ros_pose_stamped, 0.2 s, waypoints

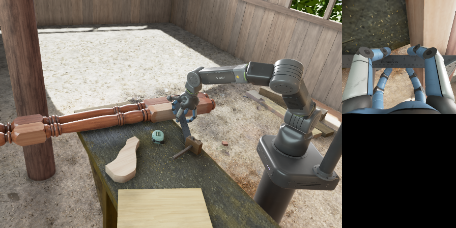R 516 -164 874, 12 -26 -96, -56 -82 15, 56, tips 0 -36 147, 36 0 147, 0 36 147, -36 0 147. Camera 725 1014 1592, -11 -85 -51, -99 6 12
pose: {position: {x: 0.5163, y: -0.1643, z: 0.8738}, orientation: {x: 0.949, y: -0.282, z: 0.096, w: 0.106}}
gripper: {position: 0.0555}
thumb: {thumb_x: 0.0000, thumb_y: -0.0359, thumb_z: 0.1469}
index: {index_x: 0.0359, index_y: 0.0000, index_z: 0.1471}
middle: {middle_x: 0.0002, middle_y: 0.0357, middle_z: 0.1471}
ring: {ring_x: -0.0357, ring_y: -0.0001, ring_z: 0.1470}

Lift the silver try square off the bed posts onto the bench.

pose: {position: {x: 0.5163, y: -0.1644, z: 0.8744}, orientation: {x: 0.948, y: -0.285, z: 0.096, w: 0.102}}
gripper: {position: 0.0433}
thumb: {thumb_x: 0.0000, thumb_y: -0.0289, thumb_z: 0.1439}
index: {index_x: 0.0259, index_y: 0.0000, index_z: 0.1431}
middle: {middle_x: 0.0002, middle_y: 0.0257, middle_z: 0.1431}
ring: {ring_x: -0.0257, ring_y: -0.0001, ring_z: 0.1430}
